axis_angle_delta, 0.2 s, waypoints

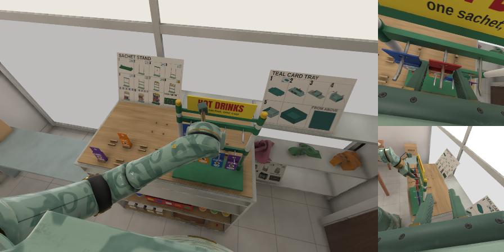R 460 -384 585, 38 84 -40, 90 -22 39, 31. L 453 31 294, 65 0 -76, 0 -100 0, 51. Base. Head 12 50. Camera 90 16 774, 63 13 -77, 21 -98 0

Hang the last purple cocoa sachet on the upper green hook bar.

right position: 0.0 0.0 0.0
left position: 0.0 0.0 0.0
base: 0.0 0.0 0.0
